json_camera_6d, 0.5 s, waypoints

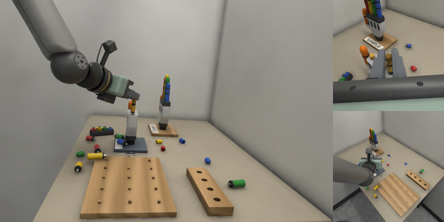R -98 -45 728, 50 23 83, 82 19 -54, 10. Base. Camera 281, 10 -97 -20
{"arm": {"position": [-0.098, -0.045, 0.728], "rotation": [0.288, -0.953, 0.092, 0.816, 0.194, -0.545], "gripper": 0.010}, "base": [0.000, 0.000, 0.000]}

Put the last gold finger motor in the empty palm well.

{"arm": {"position": [-0.098, -0.035, 0.729], "rotation": [0.279, -0.956, 0.085, 0.816, 0.190, -0.546], "gripper": 0.000}, "base": [0.000, 0.000, 0.000]}
